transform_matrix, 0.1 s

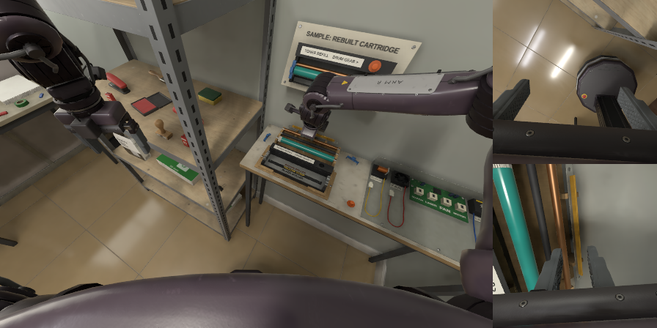R 660 -253 966, 54 -31 -79, 68 -39 62, 30. L 426 314 1113, 0 0 -100, 0 -100 0, 110. Base. Camera 130 1 1451, 59 0 -80, 1 -100 0
right matrix: 0.496 0.683 0.536 0.660 0.868 -0.388 -0.309 -0.253 -0.003 0.619 -0.786 0.966; gripper: 0.030
left matrix: 1.000 0.000 -0.002 0.426 0.000 -1.000 -0.001 0.314 -0.002 0.001 -1.000 1.113; gripper: 0.110
base: 0.000 0.000 0.000

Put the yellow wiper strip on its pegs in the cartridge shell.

right matrix: 0.488 0.687 0.538 0.662 0.873 -0.382 -0.305 -0.256 -0.004 0.618 -0.786 0.964; gripper: 0.014
left matrix: 1.000 0.000 -0.003 0.426 0.000 -1.000 -0.002 0.314 -0.003 0.002 -1.000 1.113
